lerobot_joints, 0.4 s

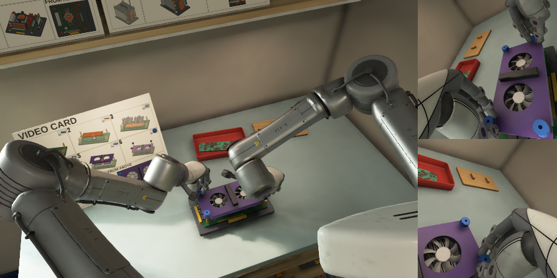R joints 98 31 -105 105 -107 89 -31, 527 -85 904, 0 0 -100, 59 -80 0, 7, tips 17 40 133, 26 64 135, 6 63 134, -11 45 61. L joints 99 53 -130 112 14 -12 90, 601 99 904, 0 1 -100, -60 80 0, 7, tips 17 -39 133, 26 -62 135, 6 -63 134, -11 -45 62. Torso joints 730. Base. Camera 33 224 1734, 67 -19 -72, -31 -95 -3
{"right_j1.pos": 97.6, "right_j2.pos": 31.5, "right_j3.pos": -104.7, "right_j4.pos": 104.6, "right_j5.pos": -107.2, "right_j6.pos": 89.2, "right_j7.pos": -31.4, "right_grip.pos": 7, "right_thumb_x.pos": 16.9, "right_thumb_y.pos": 40.3, "right_thumb_z.pos": 133.4, "right_index_x.pos": 25.7, "right_index_y.pos": 64.2, "right_index_z.pos": 134.9, "right_middle_x.pos": 6.4, "right_middle_y.pos": 62.8, "right_middle_z.pos": 134.4, "right_ring_x.pos": -11.1, "right_ring_y.pos": 45.3, "right_ring_z.pos": 61.5, "left_j1.pos": 99.0, "left_j2.pos": 52.7, "left_j3.pos": -130.4, "left_j4.pos": 111.9, "left_j5.pos": 14.1, "left_j6.pos": -11.5, "left_j7.pos": 89.5, "left_grip.pos": 7, "left_thumb_x.pos": 16.8, "left_thumb_y.pos": -39.4, "left_thumb_z.pos": 133.1, "left_index_x.pos": 25.7, "left_index_y.pos": -62.2, "left_index_z.pos": 135.0, "left_middle_x.pos": 6.3, "left_middle_y.pos": -63.4, "left_middle_z.pos": 134.4, "left_ring_x.pos": -10.7, "left_ring_y.pos": -44.6, "left_ring_z.pos": 61.9, "t1.pos": 730.3, "forward.pos": 0.0, "left.pos": 0.0, "turn_left.pos": 0.0}

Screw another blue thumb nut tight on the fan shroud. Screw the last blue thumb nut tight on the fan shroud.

{"right_j1.pos": 90.6, "right_j2.pos": 28.0, "right_j3.pos": -99.4, "right_j4.pos": 83.2, "right_j5.pos": -83.3, "right_j6.pos": 101.4, "right_j7.pos": -0.5, "right_grip.pos": 0, "right_thumb_x.pos": 16.9, "right_thumb_y.pos": 49.5, "right_thumb_z.pos": 130.0, "right_index_x.pos": 24.8, "right_index_y.pos": 58.8, "right_index_z.pos": 132.9, "right_middle_x.pos": 6.3, "right_middle_y.pos": 58.4, "right_middle_z.pos": 132.4, "right_ring_x.pos": -11.1, "right_ring_y.pos": 45.9, "right_ring_z.pos": 60.4, "left_j1.pos": 97.1, "left_j2.pos": 45.0, "left_j3.pos": -130.0, "left_j4.pos": 84.4, "left_j5.pos": -5.8, "left_j6.pos": 42.6, "left_j7.pos": 67.5, "left_grip.pos": 0, "left_thumb_x.pos": 17.7, "left_thumb_y.pos": -54.0, "left_thumb_z.pos": 127.6, "left_index_x.pos": 24.1, "left_index_y.pos": -54.8, "left_index_z.pos": 132.1, "left_middle_x.pos": 6.4, "left_middle_y.pos": -57.5, "left_middle_z.pos": 132.4, "left_ring_x.pos": -10.7, "left_ring_y.pos": -46.0, "left_ring_z.pos": 60.3, "t1.pos": 730.6, "forward.pos": 0.0, "left.pos": 0.1, "turn_left.pos": 0.0}
